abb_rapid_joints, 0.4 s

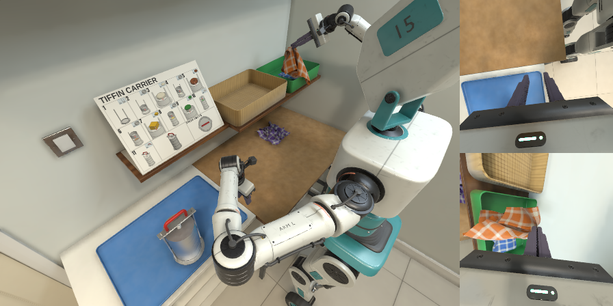R joints 128 60 -94 81 -96 71 -67, 638 -408 543, 81 0 -59, 59 1 81, 2. L joints 98 73 -105 120 -81 72 -45, 377 264 155, 0 -25 -97, -100 0 0, 40. Torso joints 389. Base. Camera 30 641 900, 54 -49 -69, -70 -71 -5
T_ROB_R: MoveAbsJ [127.6,59.6,-94.3,81.2,-95.9,70.5,-67.4], vmax, fine, tool0;
T_ROB_R: g_MoveTo 2.0;
T_ROB_L: MoveAbsJ [98.0,72.8,-104.7,120.1,-81.4,72.5,-44.9], vmax, fine, tool0;
T_ROB_L: g_MoveTo 39.5;
Set_torso [389.1];
Set_base [0.0,0.0,0.0];

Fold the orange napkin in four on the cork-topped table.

T_ROB_R: MoveAbsJ [127.9,59.6,-94.1,81.1,-95.4,71.3,-67.4], vmax, fine, tool0;
T_ROB_R: g_MoveTo 0.0;
